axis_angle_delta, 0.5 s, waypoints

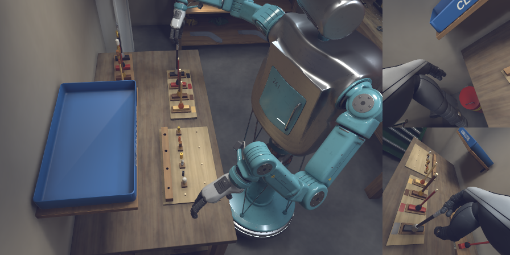R 267 -625 233, 2 1 -100, 75 66 2, 33, tips 15 22 124, 24 68 124, 6 72 125. L 536 248 292, 0 0 -100, -100 0 0, 96, tips 15 12 123, 21 -106 124, 4 -106 125. Base. Camera 782 552 1104, -30 -56 -77, -90 43 4

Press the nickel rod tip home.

right position: -0.4 -0.3 -1.6; rotation: -0.49 0.87 -0.03 1.5; gripper: 3.8; thumb: 0.0 0.0 0.0; index: 0.1 0.7 0.2; middle: 0.0 0.0 0.0
left position: 0.0 -0.1 0.0; rotation: 0.97 0.23 0.04 0.1
base: 0.0 0.0 0.0
